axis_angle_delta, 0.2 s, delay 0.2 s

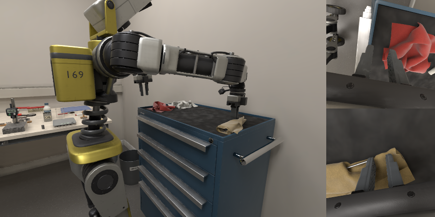R 580 -215 411, -4 -1 -100, 97 23 -4, 19. L 351 283 506, 9 1 -100, 100 0 9, 25. Base. Camera -117 -626 614, 55 81 -20, 83 -56 0

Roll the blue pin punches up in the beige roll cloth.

right position: -0.5 -0.2 -0.6; gripper: 3.0
left position: 0.1 0.0 0.0
base: 0.0 0.0 0.0
